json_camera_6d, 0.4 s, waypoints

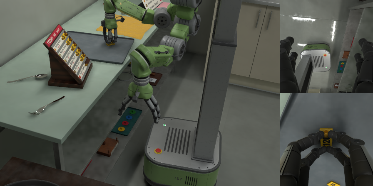R -176 -308 2071, -4 83 56, 49 51 -71, 5, tips 18 -11 146, 18 10 146, -18 6 145, -18 -6 145. L -2 83 1384, -4 83 55, -96 -19 21, 126, tips 18 74 147, 18 -74 147, -18 -74 147, -18 74 147. Base. Camera 927, 4 -83 -56
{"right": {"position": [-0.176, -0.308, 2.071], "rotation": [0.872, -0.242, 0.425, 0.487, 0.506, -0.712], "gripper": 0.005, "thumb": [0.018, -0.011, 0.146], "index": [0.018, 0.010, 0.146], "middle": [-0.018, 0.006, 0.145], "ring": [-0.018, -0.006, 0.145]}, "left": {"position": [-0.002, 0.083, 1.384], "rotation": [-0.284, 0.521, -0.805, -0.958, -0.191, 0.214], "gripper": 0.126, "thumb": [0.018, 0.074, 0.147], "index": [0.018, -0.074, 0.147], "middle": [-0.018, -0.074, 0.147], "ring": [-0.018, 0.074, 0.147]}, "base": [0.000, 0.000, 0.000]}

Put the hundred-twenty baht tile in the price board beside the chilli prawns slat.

{"right": {"position": [-0.175, -0.316, 2.057], "rotation": [0.844, -0.241, 0.479, 0.528, 0.526, -0.667], "gripper": 0.000, "thumb": [0.018, 0.000, 0.141], "index": [0.018, -0.006, 0.139], "middle": [-0.018, -0.009, 0.138], "ring": [-0.018, 0.009, 0.138]}, "left": {"position": [-0.002, 0.083, 1.384], "rotation": [-0.296, 0.521, -0.800, -0.954, -0.196, 0.226], "gripper": 0.126, "thumb": [0.018, 0.074, 0.147], "index": [0.018, -0.074, 0.147], "middle": [-0.018, -0.074, 0.147], "ring": [-0.018, 0.074, 0.147]}, "base": [0.000, 0.000, 0.000]}
